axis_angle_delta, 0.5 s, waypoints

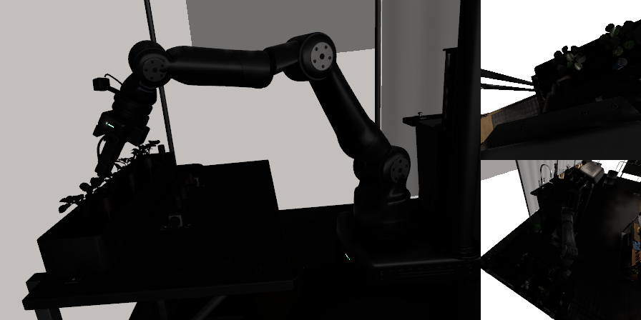R 684 242 186, 58 -4 -82, -11 -99 -2, 11. Base. Camera 379 865 348, 6 -96 -27, -99 -3 -11

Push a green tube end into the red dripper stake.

position: 0.2 0.0 -0.6; rotation: -0.90 0.08 0.42 1.7; gripper: 0.0
base: 0.0 0.0 0.0
